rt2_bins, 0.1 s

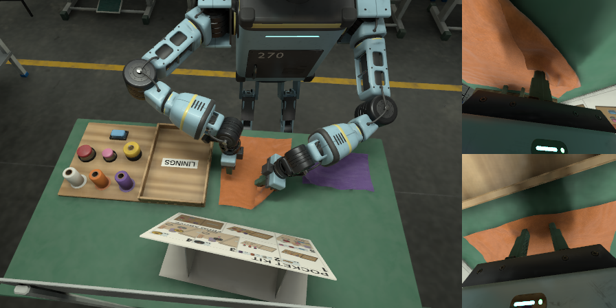R 439 -200 13, 1 0 -100, -99 13 -1, 40. L 509 -100 17, -6 -50 -86, 99 -14 2, 0. Base. Camera 947 -206 920, -52 1 -85, 1 100 0

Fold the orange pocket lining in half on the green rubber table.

0 128 128 128 128 129 128 162 136 136 128 128 129 128 255 128 128 128
